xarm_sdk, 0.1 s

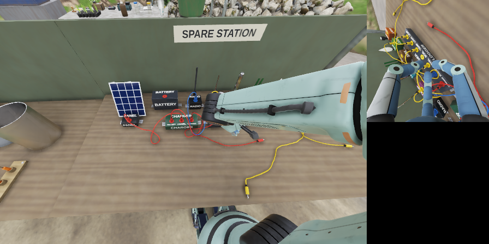R 346 -48 151, 31 -61 -73, 2 77 -64, 21, tips 0 -19 147, 16 9 147, -16 9 147. Base. Head -3 54. Camera 57 206 582, 58 -3 -81, -5 -100 0
arm.set_servo_cartesian([346.1, -47.5, 151.1, -139.0, 14.5, -169.3])
arm.set_gripper_position(124)
arm.move_thumb(0.0, -18.6, 146.6)
arm.move_index(15.9, 9.4, 146.9)
arm.move_middle(-15.6, 9.0, 146.8)
base.move(0.0, 0.0, 0.0)
head.move(-2.9, 54.4)

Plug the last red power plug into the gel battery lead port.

arm.set_servo_cartesian([336.6, -99.2, 127.4, -134.9, 4.5, -172.2])
arm.set_gripper_position(123)
arm.move_thumb(0.0, -17.8, 146.3)
arm.move_index(16.1, 8.7, 146.9)
arm.move_middle(-16.1, 9.4, 146.7)
head.move(-3.0, 54.3)
